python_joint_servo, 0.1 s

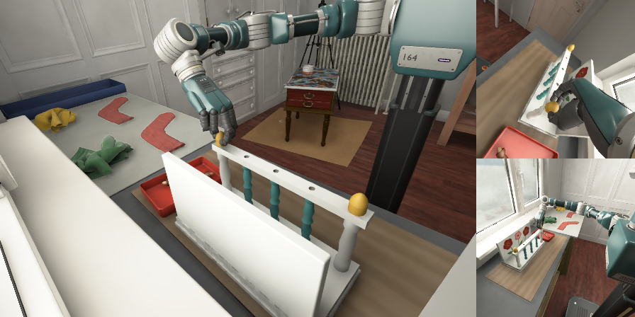R joints 82 49 -76 62 117 -84 -74, 611 -261 208, 0 -1 -100, 8 100 -1, 20, tips 15 31 123, 24 66 125, 6 65 124, -10 40 62, -21 39 56. Torso joints 710. Base. Camera 952 134 484, -59 -59 -55, -68 73 -5
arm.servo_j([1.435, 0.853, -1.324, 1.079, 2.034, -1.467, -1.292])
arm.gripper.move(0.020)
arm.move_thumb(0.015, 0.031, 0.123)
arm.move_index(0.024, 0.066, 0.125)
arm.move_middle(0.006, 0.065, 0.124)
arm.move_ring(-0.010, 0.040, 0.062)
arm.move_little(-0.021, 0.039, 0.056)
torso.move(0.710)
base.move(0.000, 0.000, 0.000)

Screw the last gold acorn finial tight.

arm.servo_j([1.416, 1.006, -1.343, 1.362, 1.887, -1.151, -0.760])
arm.gripper.move(0.005)
arm.move_thumb(0.017, 0.047, 0.118)
arm.move_index(0.023, 0.058, 0.123)
arm.move_middle(0.006, 0.058, 0.122)
arm.move_ring(-0.010, 0.040, 0.059)
arm.move_little(-0.021, 0.040, 0.055)
